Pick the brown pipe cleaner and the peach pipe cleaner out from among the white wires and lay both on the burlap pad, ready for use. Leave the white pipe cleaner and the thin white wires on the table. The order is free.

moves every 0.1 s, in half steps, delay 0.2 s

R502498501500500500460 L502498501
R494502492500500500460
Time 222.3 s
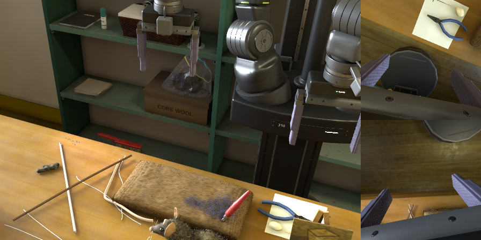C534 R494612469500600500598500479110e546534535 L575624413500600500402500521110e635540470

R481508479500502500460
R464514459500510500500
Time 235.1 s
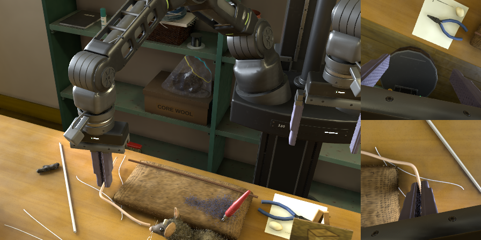C534 R461649412501600500401501515005e505562482 L575625412500600500402500521110e635540470

R562416493499500502500
R573426492497496503500
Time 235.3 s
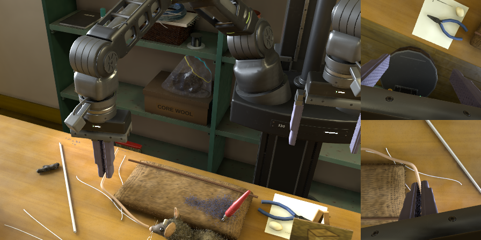C534 R464643411500600500401500515005e506561483 L575625412500600500402500521110e635540470

R567432492497486503500
R559434493496476502500
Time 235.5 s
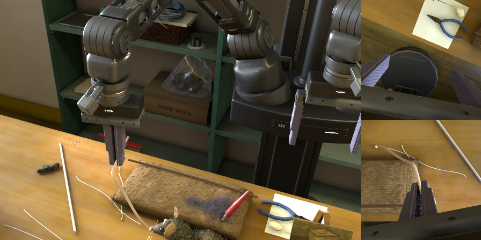C534 R471634410499600499401500515005e510556485 L575625413500600500402500521110e635540470

R556436496495470503500
R558440503496466505500
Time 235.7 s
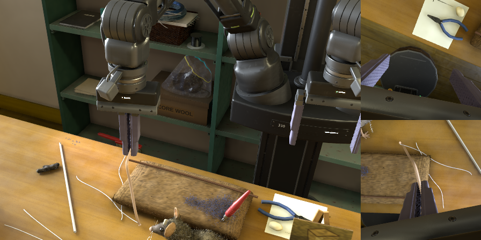C534 R478627409498600498400498508005e513552488 L575625413500600500402500521110e635540470

R569452509499464502500
R578468517503462500500
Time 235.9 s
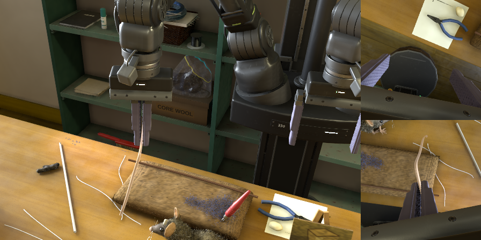C534 R484620409497600495400497496005e515549491 L575625412500600500402500521110e635540470

R584482522506462500500
R584490525507464498500
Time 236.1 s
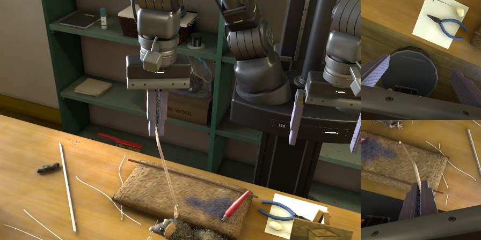C534 R492615410497600495402496482005e518546494 L575625413500600500402500521110e635540470

R583496527505466497500e524482518
R580500527505468497500e525484517
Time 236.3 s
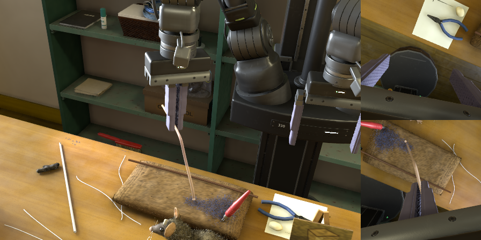C534 R501614412498600496405497468005e520544497 L575625412500600500402500521110e635540470

R571504522504476498500
R552510516504488498500
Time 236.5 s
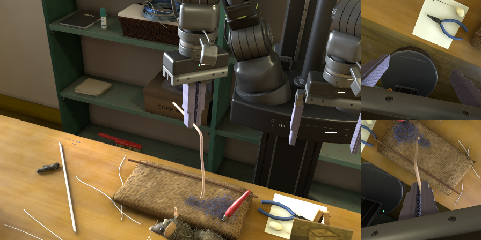C534 R512614416499600498412499453005e524541501 L575625412500600500402500521110e635540470

R517516499501496498500 L502498501
R480518483
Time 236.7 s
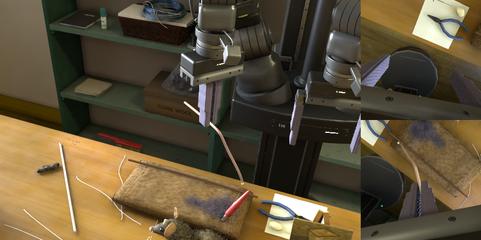C534 R517615417499600500414499449005e524541502 L575625413500600500402500521110e635540470

R455516472
R442514466
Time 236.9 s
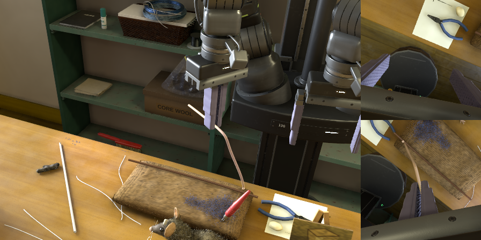C534 R517617416500600500414500448005e525541501 L575624413500600500402500521110e635540470

R435526462
R432540460
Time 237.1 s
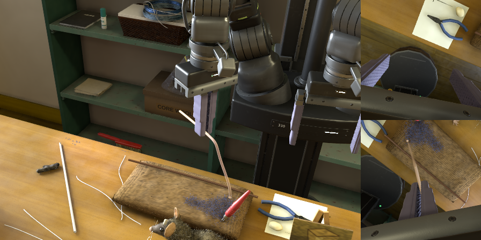C534 R511618413500600500414500448005e524542497 L575625412500600500402500521110e635540470

R435560462
R444574467
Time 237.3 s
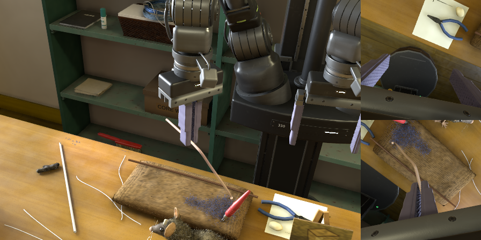C534 R504622408500600500414501449005e522545492 L575624412500600500402500521110e635540470

R460582476
R476580485
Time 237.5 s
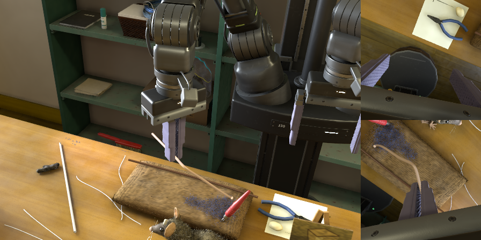C534 R497630404501600501414501448005e520549486 L575625412500600500402500521110e635540470

R488562492
R497540497
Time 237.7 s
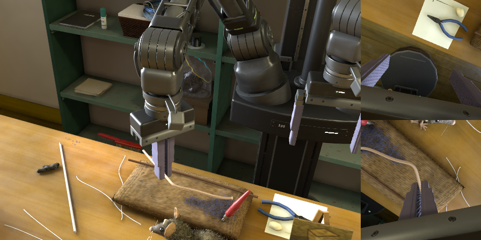C534 R493639402501600500414501449005e518553482 L575625412500600500402500521110e635540470

R502520501
hold
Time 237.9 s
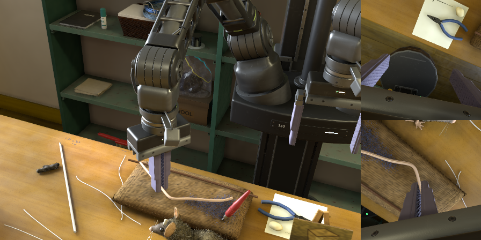C534 R491645401500600500414500449005e517555479 L575625412500600500402500521110e635540470

R502498501
hold
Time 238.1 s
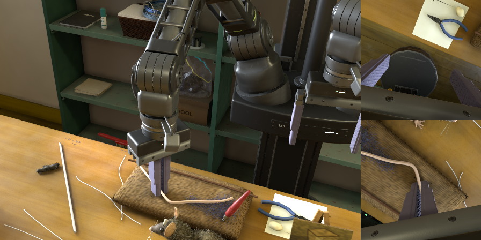C534 R492647401500600500414500449005e516556479 L575624412500600500402500521110e635540470

R502498501500500500510
hold
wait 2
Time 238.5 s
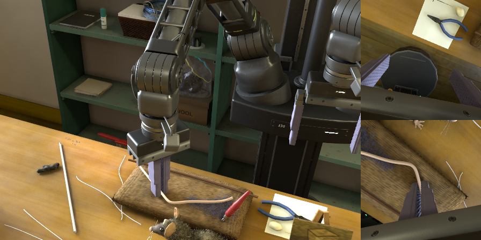C534 R491647401500600500414500449005e516556479 L575625412500600500402500521110e635540470

hold
hold
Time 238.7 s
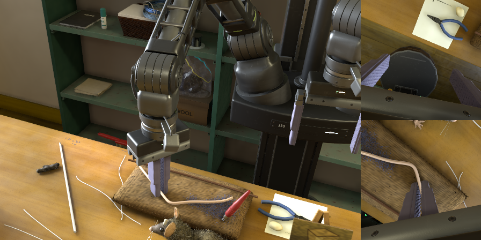C534 R491647401500600500414500449014e516556479 L575625412500600500402500521110e635540470

R503494503
R503480503
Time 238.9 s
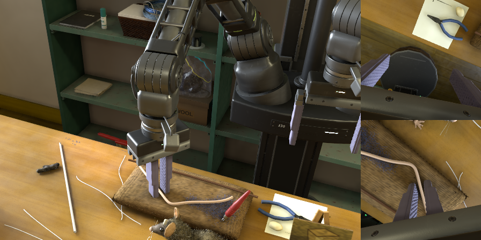C534 R491647401500600500414500449015e516556479 L575625412500600500402500521110e635540470

R502460504500500500536
R506438511
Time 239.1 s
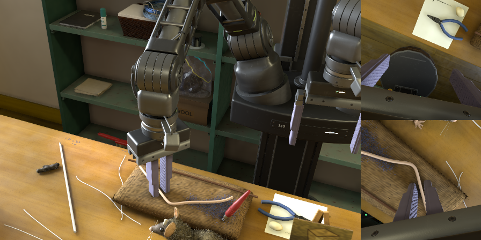C534 R491646401500600500414500449015e516555479 L575625412500600500402500521110e635540470

R514422523
R523420538
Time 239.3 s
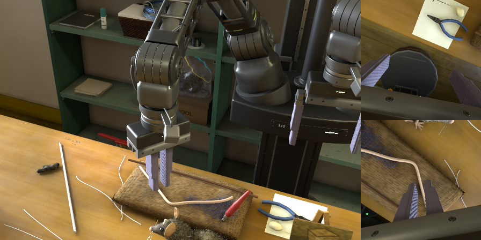C534 R491641401500600500414500449015e517555480 L575625412500600500402500521110e635540470

R526426549
R525440548
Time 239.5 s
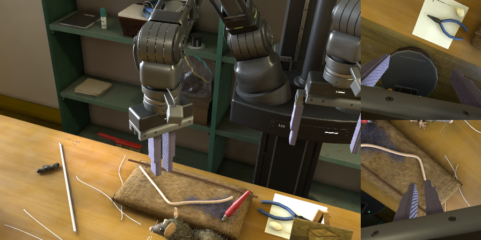C534 R493632404500600499414500449017e518551483 L575625412500600500402500521110e635540470

R518456537500500500500
R511476520
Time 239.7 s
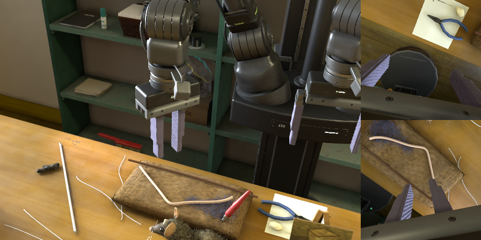C534 R496625409500600499414500448035e520547489 L575624413500600500402500521110e635540470

hold
hold
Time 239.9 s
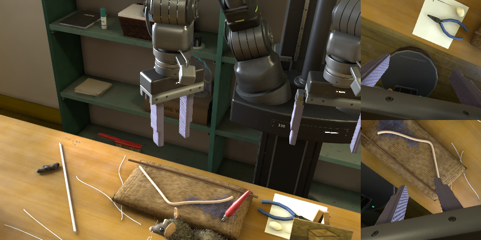C534 R497621413500600499414499449051e521545494 L575624413500600500402500521110e635540470

hold
hold
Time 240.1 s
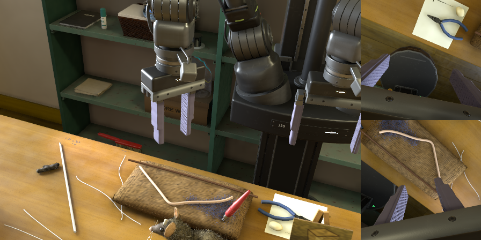C534 R498621413500600499414500448051e521544495 L575625412500600500402500521110e635540470

hold
hold
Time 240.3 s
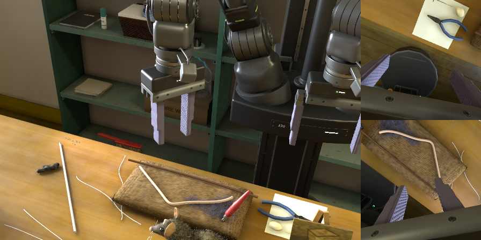C534 R498621413500600499414500448051e521544495 L575625412500600500402500521110e635540470

hold
hold
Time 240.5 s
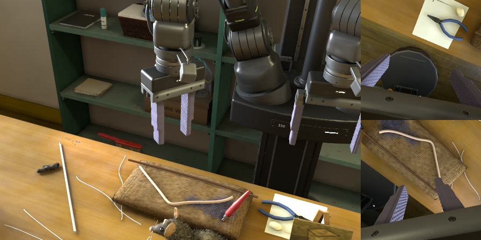C534 R498621413500600499414500448051e521544495 L575625412500600500402500521110e635540470

hold
hold
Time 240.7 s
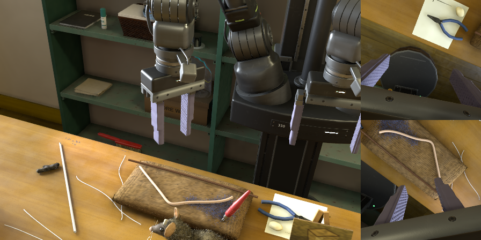C534 R498621413500600499414500448051e521544495 L575625412500600500402500521110e635540470

hold
hold
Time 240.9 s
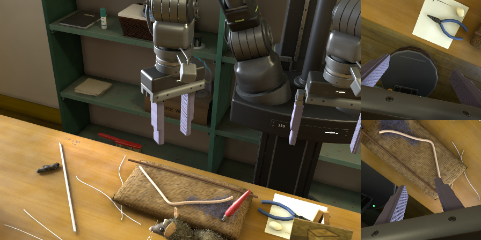C534 R498621413500600499414500448051e521544495 L575625412500600500402500521110e635540470

done
